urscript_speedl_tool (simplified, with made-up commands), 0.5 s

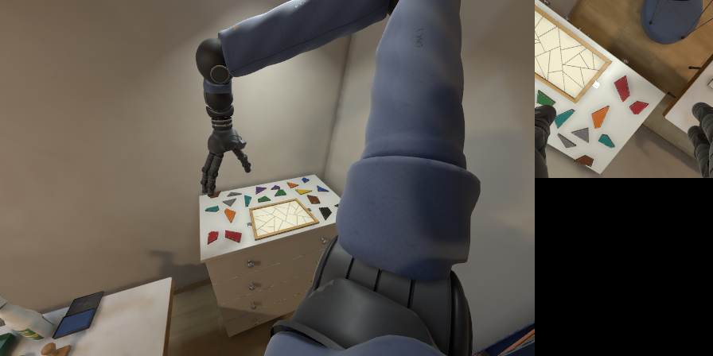R -134 331 536, 0 100 0, -63 0 -78, 152, tips 0 -92 177, 15 90 178, -15 90 178. Base. Head -51 32. Camera 663, 0 53 85, 100 0 0

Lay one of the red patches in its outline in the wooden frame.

speedl(in_tool([-0.027, 0.015, 0.020, -0.01, 0.01, -0.61]), a=5)
rq_move(25)
set_thumb([0.000, 0.024, 0.000])
set_index([0.000, -0.024, 0.000])
set_middle([0.000, -0.024, 0.000])
set_base([0.000, 0.000, 0.000])
set_head([0.00, 0.00])
